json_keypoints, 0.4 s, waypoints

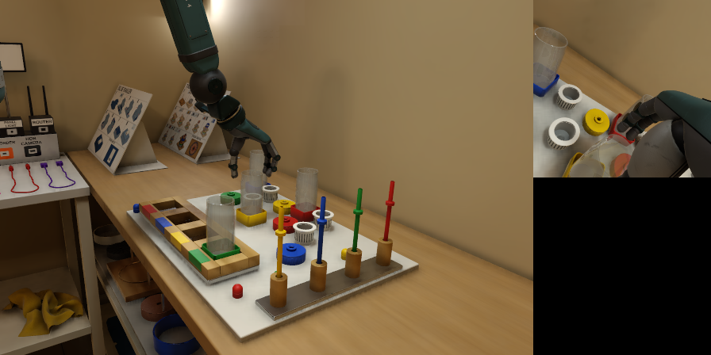R 627 7 141, 1 9 -100, 99 -15 0, 66, tips 15 6 124, 21 87 125, 4 87 125. Base. Camera 137 -797 418, 53 80 -30, 84 -55 2
{"arm": {"points": [626.0, -4.6, 260.8, 584.8, 13.2, 141.5, 670.0, 0.3, 141.2], "thumb": [15.5, 6.0, 124.0], "index": [21.4, 87.1, 125.3], "middle": [3.7, 87.4, 125.5]}, "base": [0.0, 0.0, 0.000]}

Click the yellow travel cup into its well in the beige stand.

{"arm": {"points": [625.8, -4.2, 249.7, 584.9, 13.4, 130.3, 670.1, 0.2, 130.2], "thumb": [15.4, 6.3, 124.0], "index": [21.6, 87.0, 125.3], "middle": [3.7, 87.3, 125.5]}, "base": [-0.2, 0.0, 0.000]}
